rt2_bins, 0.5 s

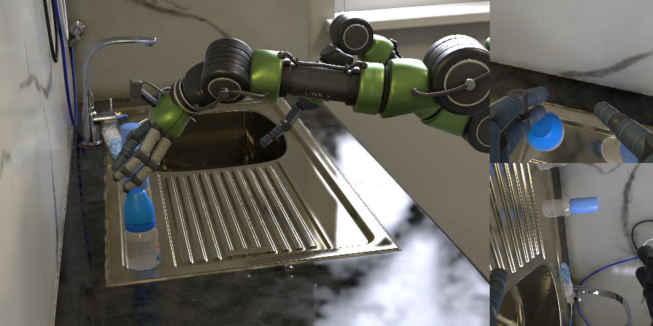R 668 -250 141, 96 0 -28, 28 0 96, 126, tips 0 -75 146, 12 74 147, -12 74 147. L 932 31 148, 71 11 -70, 15 -99 -1, 48, tips 0 32 145, 12 -31 146, -12 -34 151. Camera 918 1213 601, -14 -92 -36, -98 17 -5

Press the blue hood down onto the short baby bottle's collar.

0 127 128 129 128 128 128 0 128 128 128 128 128 128 128 128 128 120 128 128 128 128 128 160 128 128 128 128 128 128 128 130 124
